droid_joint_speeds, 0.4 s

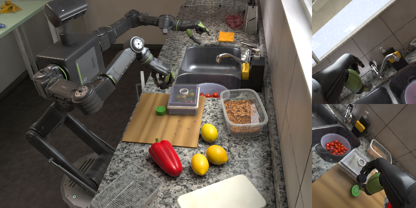R joints 97 25 -74 103 -110 87 -124, 491 -12 134, -1 0 -100, 94 35 -1, 24, tips 15 27 124, 24 66 125, 6 65 125, -10 43 56, -22 42 51. L joints 92 85 -83 116 30 -37 65, 560 399 177, 70 3 -71, -71 -4 -70, 36, tips 15 -11 124, 15 -82 125, 6 -43 74, -10 -40 66, -22 -39 59. Torso joints 337. Base. Camera 969 -1084 859, -36 74 -58, 92 38 -8

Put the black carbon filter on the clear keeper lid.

[-0.01, -0.42, -0.09, -0.88, -0.08, -0.26, -0.41, 0.90, 0.000, 0.000, 0.000, 0.000, 0.000, 0.000, 0.000, 0.000, 0.000, 0.000, 0.000, 0.000, 0.000, 0.000, 0.000, 0.00, 0.00, 0.00, 0.01, 0.00, 0.00, 0.00, 0.62, 0.000, 0.000, 0.000, 0.000, 0.000, 0.000, 0.000, 0.000, 0.000, 0.000, 0.000, 0.000, 0.000, 0.000, 0.000, 0.000, 0.000, 0.000, 0.000]
